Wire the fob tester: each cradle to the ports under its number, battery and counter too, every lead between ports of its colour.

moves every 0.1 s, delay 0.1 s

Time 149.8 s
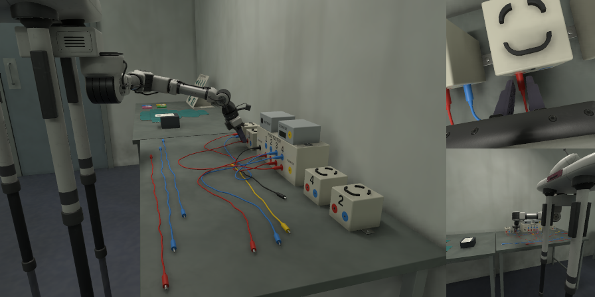C517 R524600598542590510525500403020e411526592

hold
R496497499
R492492498
R487485497e486488501
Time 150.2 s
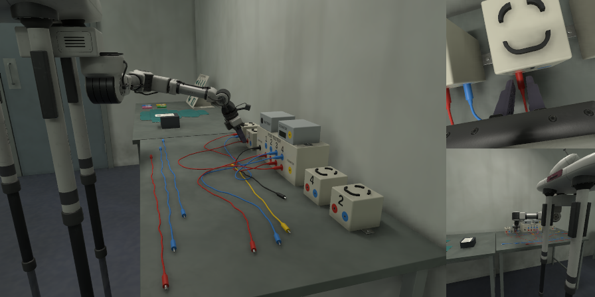C517 R523598597542590510525500403020e410526592

R482481495
R476477494500498500500
R472476493500495500500e473480498
R472477493500490500500
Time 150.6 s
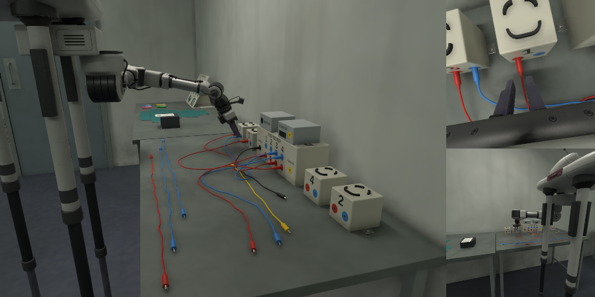C517 R515590595542590511527500404020e403521593

R472481493500486500500
R472484494500481500500
R472488494500478500500
R475490495500479500500
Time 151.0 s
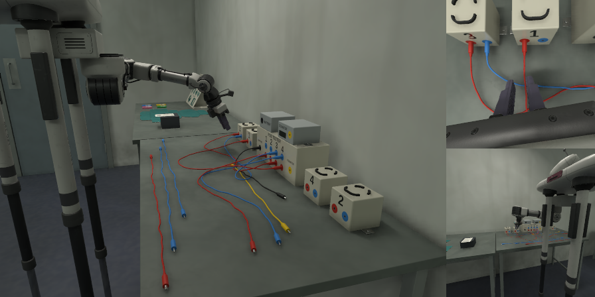C517 R502582593538590521549500413020e393513591

R479492496499482501500e492489498
R485494497499486501500e496490499
R491496498500491500500e498493499
R495499499
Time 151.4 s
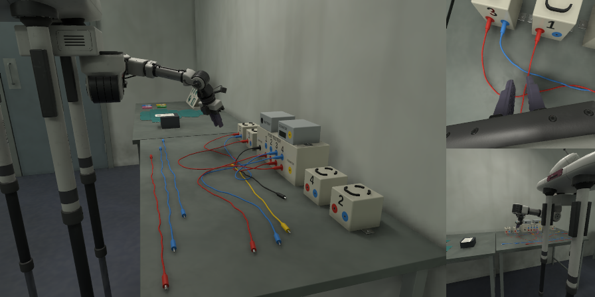C517 R494579591531590529568500427020e389508590

hold
hold
hold
B498498500
B492492500
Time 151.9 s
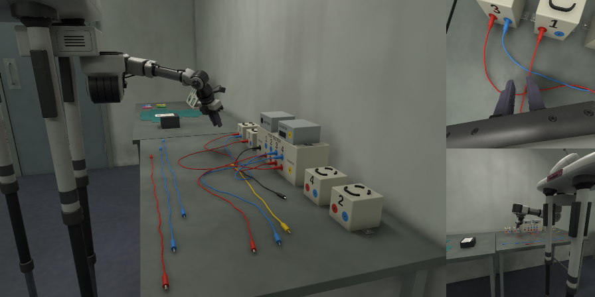C517 R493579591531590530570500428020e388508590

B484484500
B477475500
B471468500
B466464500
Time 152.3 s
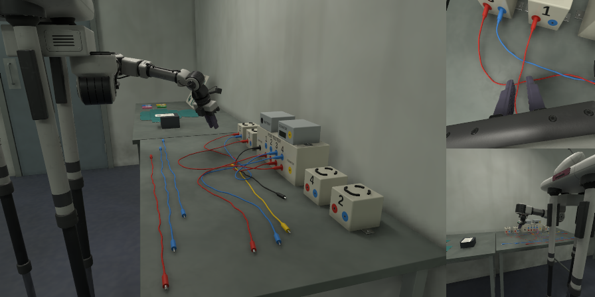C517 R488579582531590530570500428020e384508582

B464463500
B465464500
B468466500
B473471500
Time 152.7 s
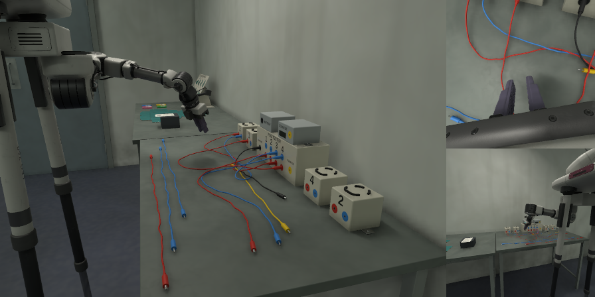C517 R476578560531590530570500428020e371508559

B479478500
B486486500
hold
R501501501
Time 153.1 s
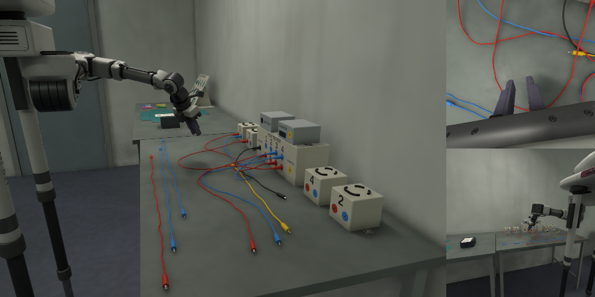C517 R472578552531590530570500428020e367508551

hold
hold
hold
hold
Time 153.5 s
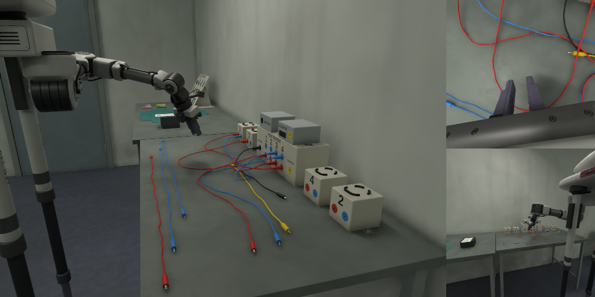C517 R472578552531590530570500428020e367508551

hold
R498500503500498500500
R495500507500495500500
R489500517500490500500
R482500527500487500500
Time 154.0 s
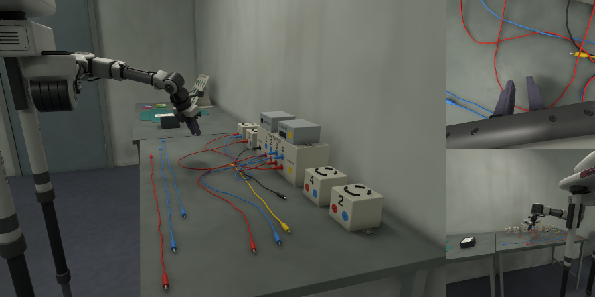C517 R471579554529590531573500432020e365508551

R475499537500485500500e483498496
R470499545500483500500e482497495
R467499549500482500500e481497494
R466500550500482500500e484501495
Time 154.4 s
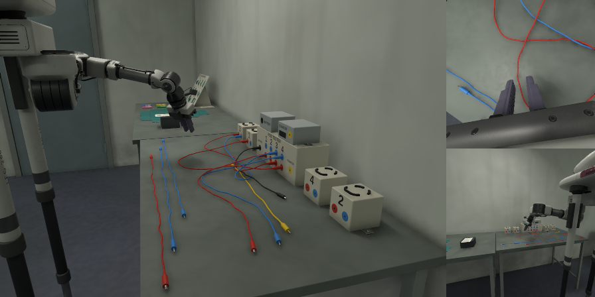C517 R462578569523590537585500448020e360507550

R466501550500483501500e487501496
R466502550500483501500e490502497
R465505550500482500500e492505498
R466507549500482500500e494506499
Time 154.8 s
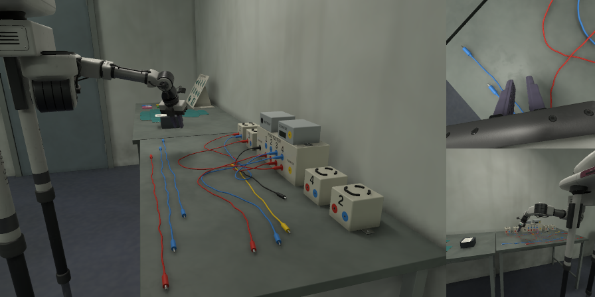C517 R447579591512591541596500472020e354508548

R467508549500483500500e499508501
R467509549500483500500e502509502
R469511546501484500500e504511503
R473513540501485500500e507511504
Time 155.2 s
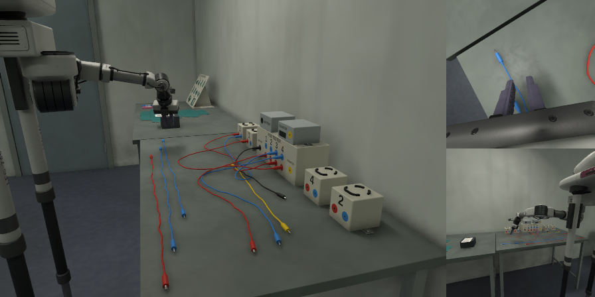C517 R431583615500591542600500501020e353513548

R479518530500487500500
R486523521500489500500
R493525512501492500500
R498523505501495500500
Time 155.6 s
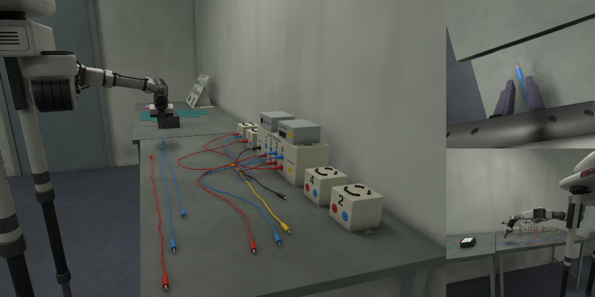C517 R423591627492591541598500519020e357519550

R499517501500497501500
R500512499500498501500
hold
hold
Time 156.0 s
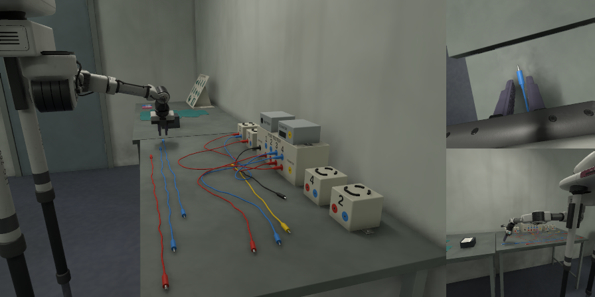C517 R423598627489591541597501523020e358522551

hold
R500500500
R500501501
R499504502500499499500
R499507503e503501501
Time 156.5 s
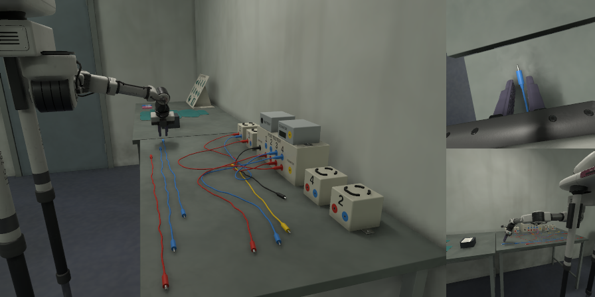C517 R423599627490591541597500524020e359523551

R498511504
R498514505
R498515504500499500500
R499512502
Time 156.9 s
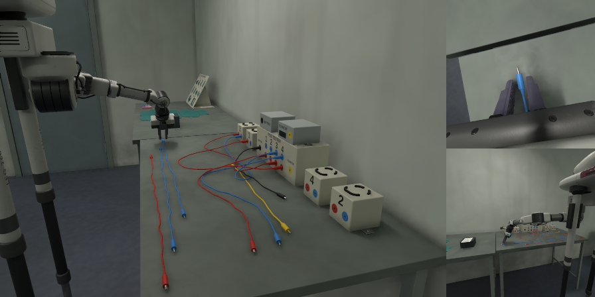C517 R422604629489591541597500525020e360526551

R500508501
R499506500
hold
hold
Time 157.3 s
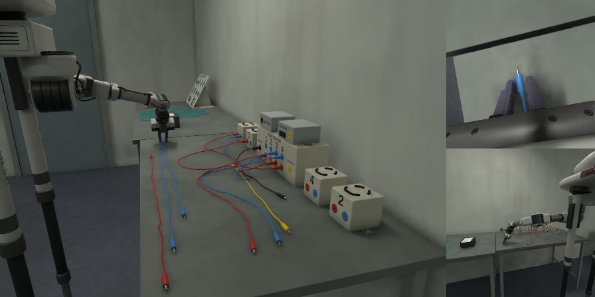C517 R422606629489590541597500525020e360527551

R500502500500500500480
hold
hold
hold
hold
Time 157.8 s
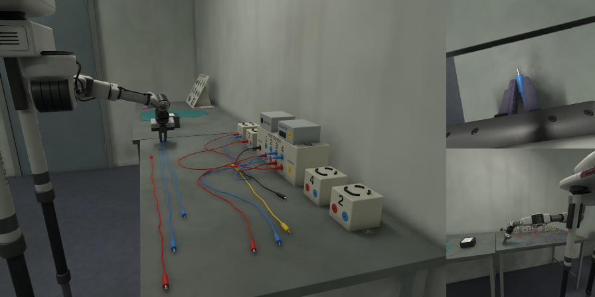C517 R422606629489590541597500525011e360527551

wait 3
R501497500500501500500
R501491500500502500500
R500480500500503500500
R500471499500504500500
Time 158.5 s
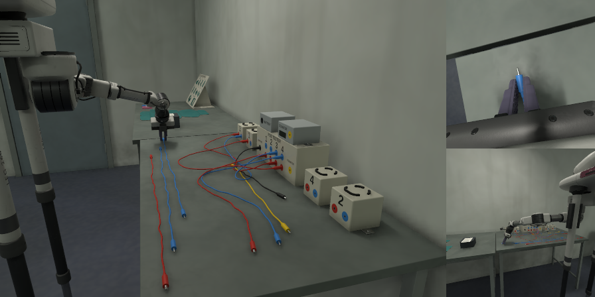C517 R422604629490590542597500523010e360526551

R503465498500505500500e496478499
R509464496500507500500e497475498
R519468492500511500500
R530476487500515500500
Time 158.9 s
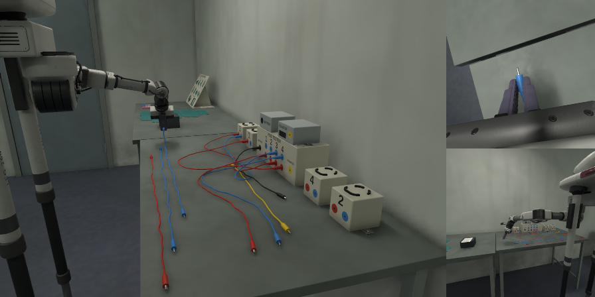C517 R426588627495590543599500511010e357516550

R542485481500519500500
R551491477500522500500
R555495475500524500500e517497504
R556496474500524500500e522497505
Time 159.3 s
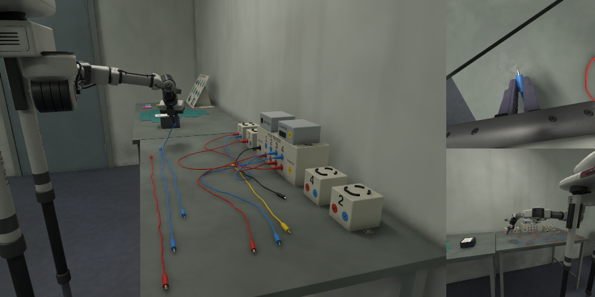C517 R446583618508590542598500480010e363515551

R557496473499524500500e524501505
R557498473499525500500e526505505
R557500474500525500500e527506504
R557501473500524499500e528506503
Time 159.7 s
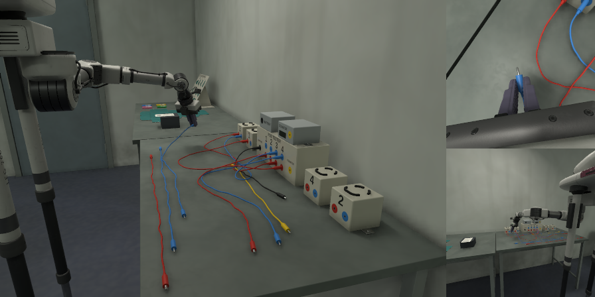C517 R467582608521591536587500450010e371515553

R556502473500524499500
R556504473500524500500
R556505473500524500500
R554506474500523500500e539512498
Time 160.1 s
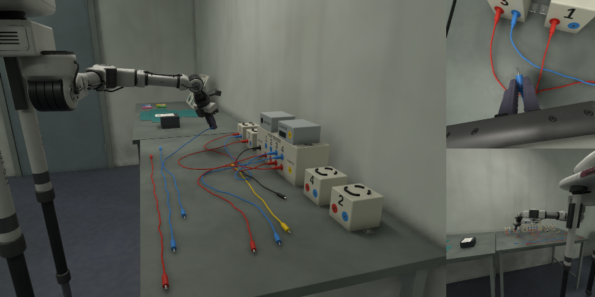C517 R495583594534591525560500420010e389520554

R548509478500521499500e536511497
R542514483500518499500e535512495
R532521490500515500500
R525523496501512500500
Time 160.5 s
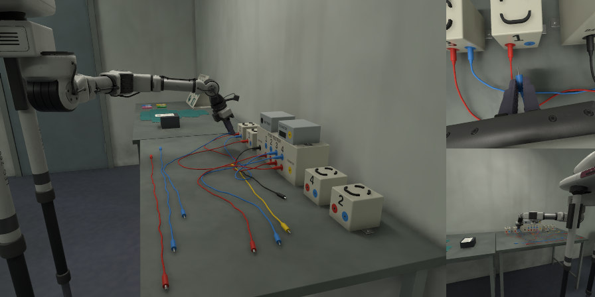C517 R513590587539591515535500406010e404526551

R517524500500508499500
R512523502500506499500
R508517502500504500500
R506510501500502500500
